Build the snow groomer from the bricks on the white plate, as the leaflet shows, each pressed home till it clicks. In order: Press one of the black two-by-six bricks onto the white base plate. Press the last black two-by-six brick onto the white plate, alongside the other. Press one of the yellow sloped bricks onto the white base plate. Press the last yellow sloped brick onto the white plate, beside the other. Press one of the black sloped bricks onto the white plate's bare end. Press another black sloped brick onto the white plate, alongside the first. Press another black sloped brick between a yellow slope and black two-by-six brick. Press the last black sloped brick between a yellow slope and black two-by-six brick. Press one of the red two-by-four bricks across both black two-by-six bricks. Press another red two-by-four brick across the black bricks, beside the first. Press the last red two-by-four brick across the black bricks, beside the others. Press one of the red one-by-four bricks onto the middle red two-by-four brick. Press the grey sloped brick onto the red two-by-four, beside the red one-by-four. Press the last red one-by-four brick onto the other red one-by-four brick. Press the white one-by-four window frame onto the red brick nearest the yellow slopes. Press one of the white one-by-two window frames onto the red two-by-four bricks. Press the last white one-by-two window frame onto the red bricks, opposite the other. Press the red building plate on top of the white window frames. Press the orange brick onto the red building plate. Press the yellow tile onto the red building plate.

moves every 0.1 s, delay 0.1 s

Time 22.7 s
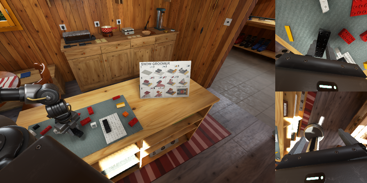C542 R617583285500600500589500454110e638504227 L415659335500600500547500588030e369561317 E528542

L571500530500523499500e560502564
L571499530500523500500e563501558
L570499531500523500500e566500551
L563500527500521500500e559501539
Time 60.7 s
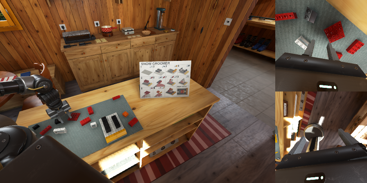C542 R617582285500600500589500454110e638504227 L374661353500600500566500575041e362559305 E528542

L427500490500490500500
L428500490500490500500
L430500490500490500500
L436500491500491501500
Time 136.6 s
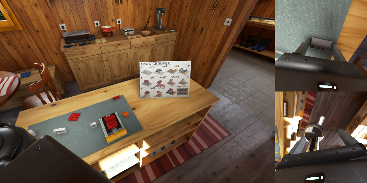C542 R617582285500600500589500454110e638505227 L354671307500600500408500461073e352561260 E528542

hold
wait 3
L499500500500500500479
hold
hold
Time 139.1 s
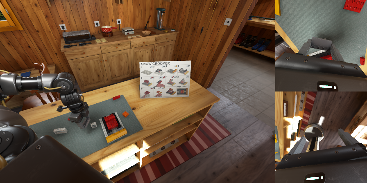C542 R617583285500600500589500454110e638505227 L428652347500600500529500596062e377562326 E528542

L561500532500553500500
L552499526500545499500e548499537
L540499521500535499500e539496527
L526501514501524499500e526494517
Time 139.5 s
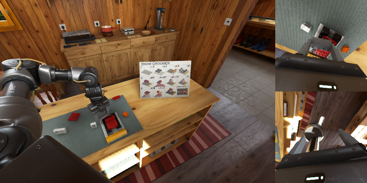C542 R617583285500600500589500454110e638505227 L450652359500600500582500558062e395561342 E528542

L516503509501514500500e517500510
L507503504501506500500e507501504
L502501501500502500500
L500501500
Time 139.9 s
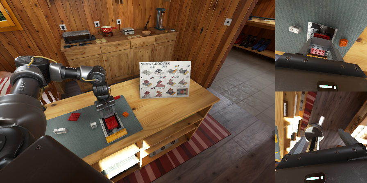C542 R617583285500600500589500454110e638505227 L453653361500600500586500551062e400561345 E528542

hold
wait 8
L500501499
L500503499
L500507499
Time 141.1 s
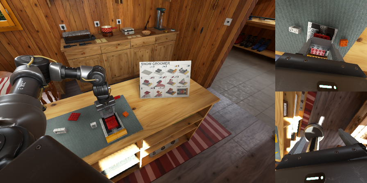C542 R617582285500600500589500454110e638505227 L453654361500600500586500551062e400561345 E528542

L500509500
L500511500
L500510500
L501509499
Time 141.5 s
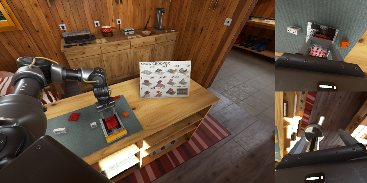C542 R617582285500600500589500454110e638505227 L453657361500600500586500551062e400563345 E528542

L500507499
L500508500
L500509500
L500512500
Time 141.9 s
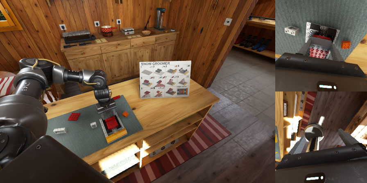C542 R617582285500600500589500454110e638505228 L453659361500600500586500550062e401565346 E528542

L500514500
hold
hold
L499506500
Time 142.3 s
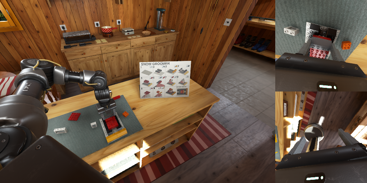C542 R617583285500600500589500454110e638505228 L453660362500600500586500550062e401565346 E528542

L499502500
L499501500
hold
hold
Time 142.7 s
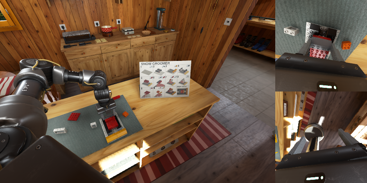C542 R617582285500600500589500454110e638505227 L453660361500600500586500550062e400565345 E528542

hold
hold
L500501500500500500511
hold
hold
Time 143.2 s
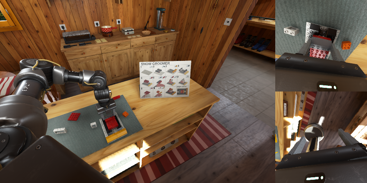C542 R617582285500600500589500454110e638505227 L453660361500600500586500550072e401565345 E528542

hold
L500495500
L500488500
L500483502
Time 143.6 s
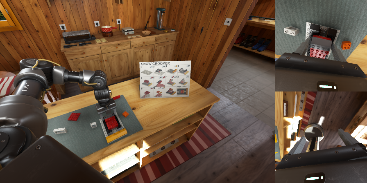C542 R617582285500600500589500454110e638505227 L453658361500600500586500551073e400564345 E528542

L500485505
L501490512
L501495522
L502498534
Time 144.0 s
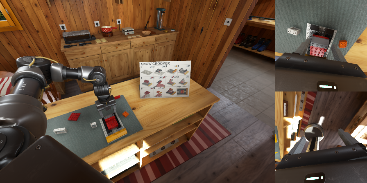C542 R617582285500600500589500454110e638505227 L453654367500600500586500550073e401562346 E528542

L502500545
L503501554e526495512
L503500560e532496513
L503500563e540497515
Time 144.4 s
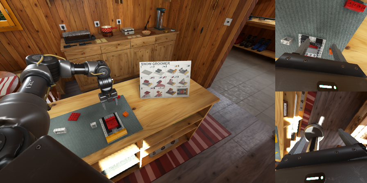C542 R617583285500600500589500454110e638505227 L454654384500600500586500550073e410561350 E528542

L503500565
L503502562500499500500
L503508554
L502514543
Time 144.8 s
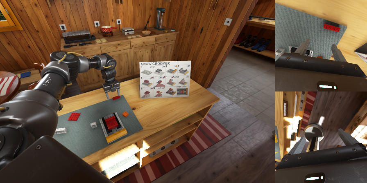C542 R617583285500600500589500454110e638505227 L454655407500600498586500551073e431563356 E528542

L501519532
L501516520502500501500e546523498
hold
hold
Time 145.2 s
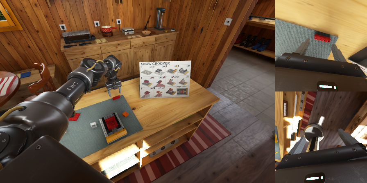C542 R617583285500600500589500454110e638505227 L454661416500600500586500551073e449571356 E528542

L499501500
hold
hold
hold
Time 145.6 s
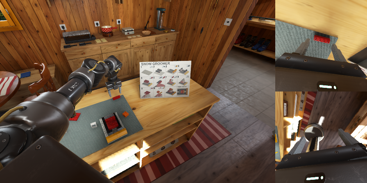C542 R617582285500600500589500454110e638505227 L455661416500600500586500551073e449571356 E528542

hold
hold
hold
hold
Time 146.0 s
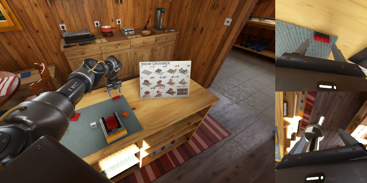C542 R617582285500600500589500454110e638505227 L455661416500600500586500551073e449571356 E528542

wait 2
L501508501500501500500
L501515501
L502520501500502500500
L501518501
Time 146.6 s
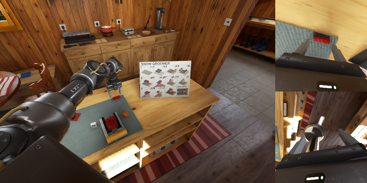C542 R617582285500600500589500454110e638505227 L455665416500600500586500550073e453576355 E528542

L501516500
L499513500
L500508500
L500505500
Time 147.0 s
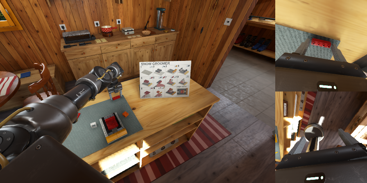C542 R617582285500600500589500454110e638505227 L455670416500600500587500550073e455581354 E528542

L500502500
hold
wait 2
L500500500500500500479
hold
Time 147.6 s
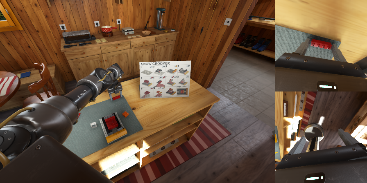C542 R617582285500600500589500454110e638505227 L455671416500600500587500550073e455581354 E528542

hold
hold
hold
hold
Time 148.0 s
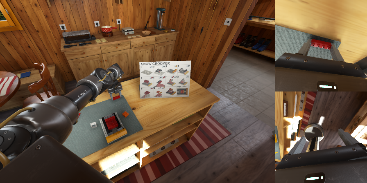C542 R617582285500600500589500454110e638505227 L455671416500600500587500550062e455581354 E528542

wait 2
L499495492500499500500e481486505
L499489484e457473509
L500478477e437463508
L500469472
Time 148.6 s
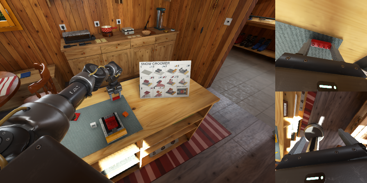C542 R617583285500600500589500454110e638505227 L455668411499600500586500551062e442573356 E528542

L500464468
L500465462
L501472450
L500480438e450483486
